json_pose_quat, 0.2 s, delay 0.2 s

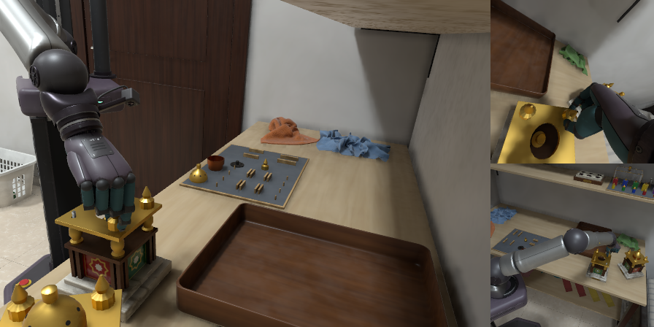R 760 -7 173, 1 0 -100, 97 26 1, 10, tips 15 29 124, 15 62 125, 7 45 62, -10 43 56, -22 42 51. Camera 1263 -113 472, -77 52 -37, 54 84 8
{"arm": {"position": [0.760, -0.007, 0.173], "rotation": [0.003, 0.609, 0.793, 0.004], "gripper": 0.010, "thumb": [0.015, 0.029, 0.124], "index": [0.015, 0.062, 0.125], "middle": [0.007, 0.045, 0.062], "ring": [-0.010, 0.043, 0.056], "little": [-0.022, 0.042, 0.051]}}

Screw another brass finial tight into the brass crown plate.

{"arm": {"position": [0.760, -0.007, 0.172], "gripper": 0.017, "thumb": [0.011, 0.025, 0.123], "index": [0.019, 0.067, 0.125], "middle": [0.007, 0.045, 0.066], "ring": [-0.010, 0.042, 0.059], "little": [-0.022, 0.041, 0.053]}}
